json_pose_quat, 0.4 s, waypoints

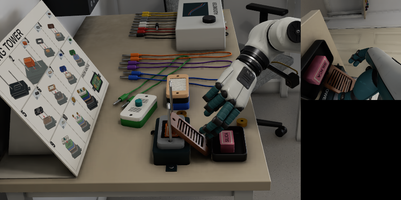R 492 -265 928, 71 -7 -70, 18 98 8, 73, tips 15 3 124, 24 91 125, 7 91 125, -10 40 66, -22 39 60. Base. Camera 599 524 1441, 1 -87 -50, -100 3 -8
{"arm": {"position": [0.492, -0.265, 0.928], "rotation": [0.388, 0.097, 0.917, 0.003], "gripper": 0.073, "thumb": [0.015, 0.003, 0.124], "index": [0.024, 0.091, 0.125], "middle": [0.007, 0.091, 0.125], "ring": [-0.010, 0.040, 0.066], "little": [-0.022, 0.039, 0.060]}, "base": [0.000, 0.000, 0.000]}

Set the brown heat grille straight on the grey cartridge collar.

{"arm": {"position": [0.519, -0.270, 0.890], "rotation": [0.387, 0.100, 0.917, -0.003], "index": [0.024, 0.090, 0.125], "middle": [0.006, 0.090, 0.125], "ring": [-0.010, 0.040, 0.067], "little": [-0.021, 0.039, 0.060]}}
